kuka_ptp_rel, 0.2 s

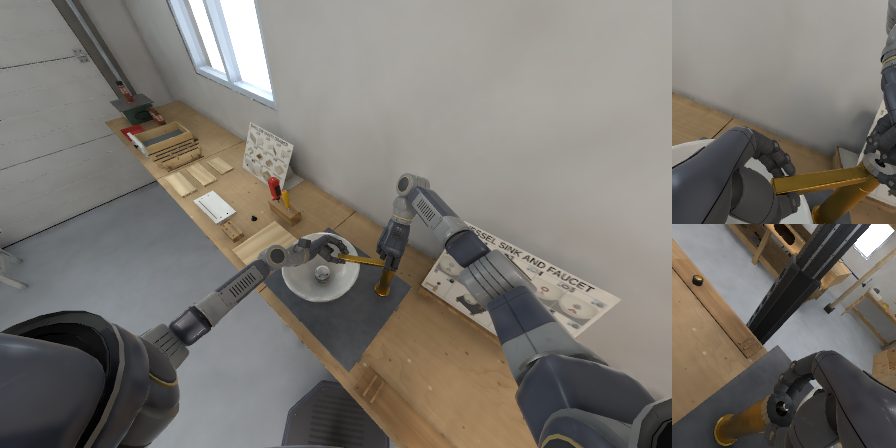R joints 8 62 -56 35 72 -113 -137, 501 -119 1071, 0 0 -100, -95 30 1, 33, tips 16 22 124, 25 70 125, 6 71 125, -10 41 63, -21 39 57. L joints 60 34 -93 79 85 -29 7, 513 38 1046, -6 -81 -58, -100 8 0, 17, tips 15 -31 125, 24 -63 125, 6 -63 125, -10 -43 56, -22 -42 50. Torso joints 822. Base. Camera 112 10 1680, 65 8 -76, 13 -99 0

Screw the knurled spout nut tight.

R: PTP_REL {A1 2.84, A2 -2.12, A3 2.41, A4 3.75, A5 0.46, A6 1.79, A7 7.97}
R: GRIP(18.2)
R: SET_thumb({thumb_x 0.1, thumb_y 1.1, thumb_z -0.7})
R: SET_index({index_x -0.6, index_y -1.1, index_z -0.2})
R: SET_middle({middle_x 0.2, middle_y -1.6, middle_z -0.7})
R: SET_ring({ring_x 0.0, ring_y 0.0, ring_z -1.8})
R: SET_little({little_x 0.6, little_y 0.0, little_z -1.3})
L: PTP_REL {A1 0.01, A2 0.00, A3 -0.04, A4 0.05, A5 -0.09, A6 0.03, A7 0.09}
L: GRIP(2.6)
